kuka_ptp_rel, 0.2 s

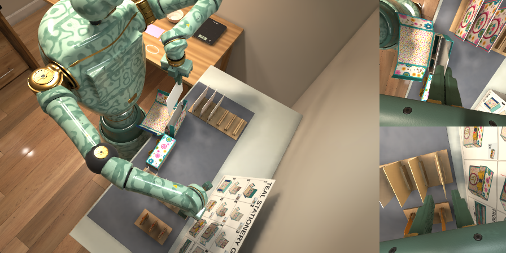R joints 94 21 -99 39 -114 101 76, 638 -269 960, -3 0 -100, 100 0 -3, 28. L joints 126 31 -100 128 140 -100 45, 338 101 1108, 8 5 -100, 98 18 8, 0. Torso joints 342. Base. Camera 667 -402 1875, -20 41 -89, 83 55 7

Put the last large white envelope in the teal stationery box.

R: PTP_REL {A1 0.02, A2 -0.06, A3 -0.02, A4 -0.01, A5 -0.02, A6 0.02, A7 0.04}
L: PTP_REL {A1 0.58, A2 -1.80, A3 0.43, A4 1.06, A5 0.16, A6 1.24, A7 2.08}
L: GRIP(0.2)
